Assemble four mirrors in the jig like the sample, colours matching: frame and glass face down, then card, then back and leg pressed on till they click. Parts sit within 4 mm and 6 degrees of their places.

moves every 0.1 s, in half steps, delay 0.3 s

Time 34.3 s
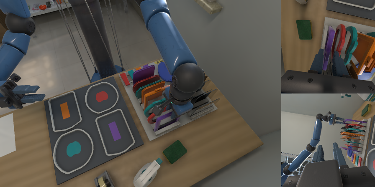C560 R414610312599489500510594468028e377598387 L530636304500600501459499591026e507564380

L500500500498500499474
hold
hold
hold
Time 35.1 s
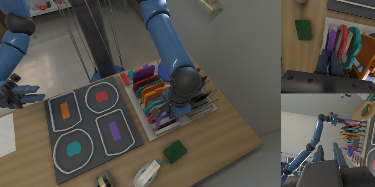C560 R414610312599489500510594468028e377598387 L530639304500600500459500591011e507563379

L497460500497500508500
L492456497492500517500
L485466493487500530500
L477484490480500545500
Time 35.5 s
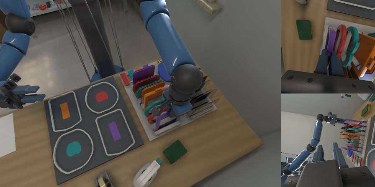C560 R414610312599489500510594468028e377598387 L529635304500600499459500591011e506564380

L473496487475500556500
L469498484471498561500
L460486477473492562500
L447468464477484560500
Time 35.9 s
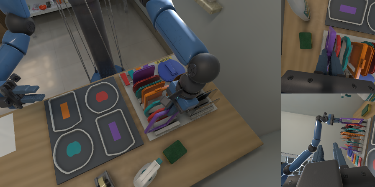C560 R414610312599489500511594468028e377598387 L525630303473596488459500591011e511566383

L427458464488478559500
L407454474501476558500
L396462498516484555500
L393478532528496552500
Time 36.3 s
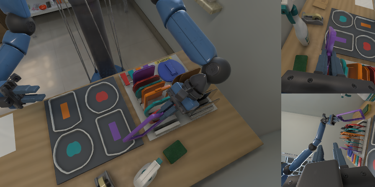C560 R414610312599489500510594468028e377598387 L515625297436570468452496588011e518564385

L395492558539506545500
L402502576546514538500
L409498576553516536500
L416486567559516532500
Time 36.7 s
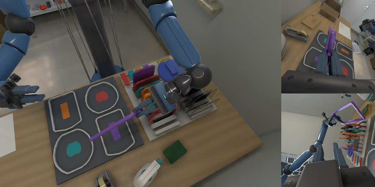C560 R414610312599489500511594468028e377598387 L492619299416545470452463579011e513569387

L422464543557512531500
L429444514554504531500
L445440493545498527500
L464450488531496519500
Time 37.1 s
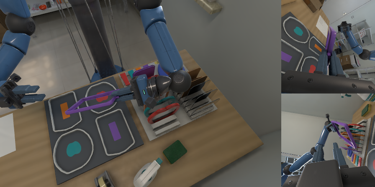C560 R414610312599489500510594468028e377598387 L473617314404529496474424559011e506574389

L480468490517496511500
L494486495506498505500
hold
hold
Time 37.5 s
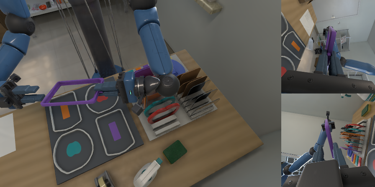C560 R414610312599489500511594468028e377598387 L462605313401512501488406533011e502573386

hold
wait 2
L502498501
hold
hold
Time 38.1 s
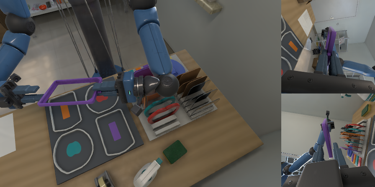C560 R414610312599489500510594468028e377598387 L462604313401511500489406532011e501573386

hold
R514498501 L500500500
R532494501
R539494502
R537494501
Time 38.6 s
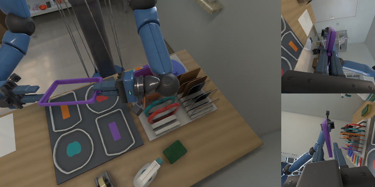C560 R414610312599489500510594468028e377598387 L462604313401511500489406532011e502573386

R526494502
R512498501500500500472
hold
R500500500
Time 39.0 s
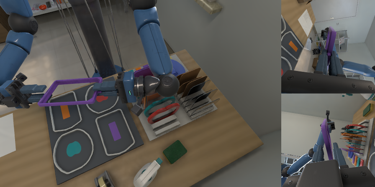C560 R421609312599489500510594468028e379598389 L462604313401511500489406532011e502573386

hold
hold
hold
L502500501500500500515
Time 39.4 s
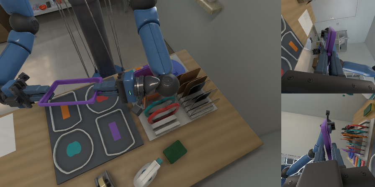C560 R423609313599489500510594468014e380598389 L462604313401511500489406532011e502573386

hold
hold
hold
hold
hold
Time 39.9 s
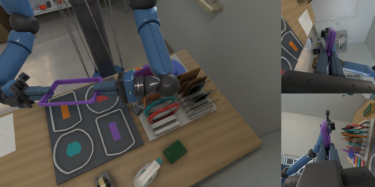C560 R423609313599489500510594468011e380598390 L462604313401511500489406532011e502573386

R497498500 L502498501
R491502498502500501500 L514500501500500497500
R489506494505502506500 L532506501496502492500
R505512486515508519500 L549518505489508479500
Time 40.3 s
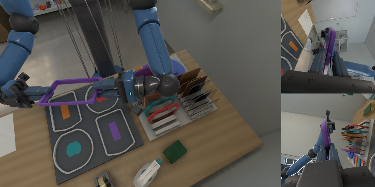C560 R423609313599489500510594468011e380598390 L462605313401511500489406532026e502573386

R527520478527514531500 L562530507479512464500
R551530473534522538500 L572540505475516453500
R566536470537528543500 L578546504474520445500
R569540475540532543500 L580546501473522439500
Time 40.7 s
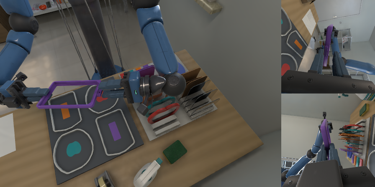C560 R422610311600496497503596474011e380599390 L469607313402519502483408536026e505571385

R569542479537538541500 L582544497473524439500
R567546485534544538500 L584542496475524441500
R563548490529550535500 L586538495478524440500
R560550498523554530500 L588538497480526440500
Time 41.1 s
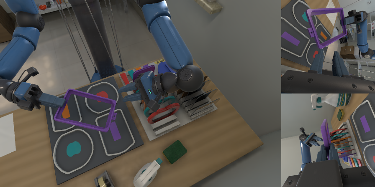C560 R435618305594530481470595504011e384600395 L486616313418557507457430557026e508568384

R555548504516554525500 L588538497480528440500
R550546510508552519500 L588540500482528441500
R543546516502550514500 L583540503485528443500
R537546521494546508500 L566534505490524454500
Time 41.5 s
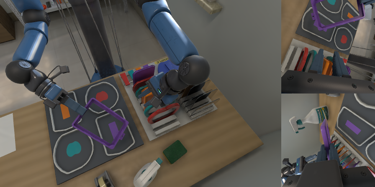C560 R449629302571559461455580539011e387601402 L505625312452588507446465576026e507569384

R530544523489538504500 L545526507493518467500
R523536520489530502500 L522514504495510481500
R515528517491522498500 L506506502
R509518512494512498500
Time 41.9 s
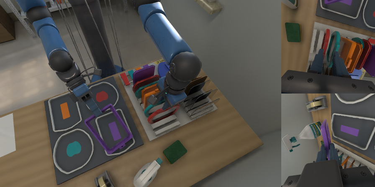C560 R459639305544566440465575556011e388601406 L523633313491600502455494589026e504574388

hold
R500502500
hold
hold
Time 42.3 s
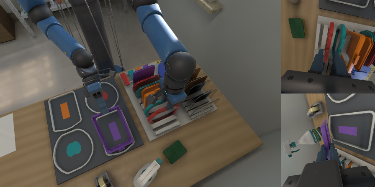C560 R463646308533562429474579556011e389601408 L526635313500600500459500591026e503576390

hold
hold
hold
R502498501
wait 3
